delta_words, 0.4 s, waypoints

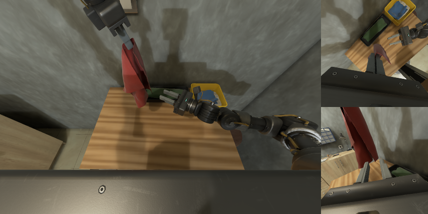R 18 392 344, -88 1 48, 48 0 88, 30. L -99 162 350, 21 93 32, 52 17 -84, 2. Base. Head 0 55. Camera 604, 0 82 57, 100 0 0

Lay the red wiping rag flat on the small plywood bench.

R left 4 down 13 away 1 tipaway 2 cw 2 tipleft 3 L left 2 up 3 away 1 ccw 2 close 2 B500500500 E503499
